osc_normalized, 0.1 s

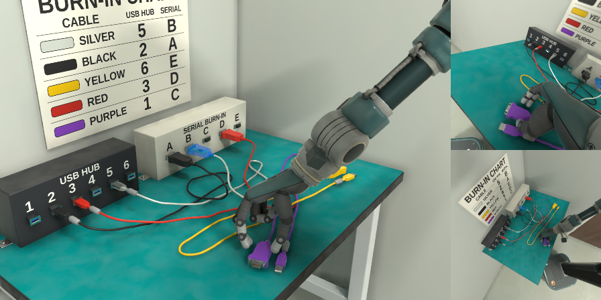R 165 -321 26, 13 28 -95, 91 -41 0, 34, tips 15 22 125, 24 72 126, 6 72 126, -10 40 66, -21 39 60. Base. Camera 260 335 486, -5 -92 -40, -100 5 0

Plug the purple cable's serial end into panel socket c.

[-0.001, 0.000, -0.015, 0.000, 0.000, 0.000, 0.27, 0.000, 0.000, 0.000, 0.000, 0.000, 0.000, 0.000, 0.000, 0.000, 0.000, 0.000, 0.000, 0.000, 0.000, 0.000, 0.000, 0.000, 0.000]
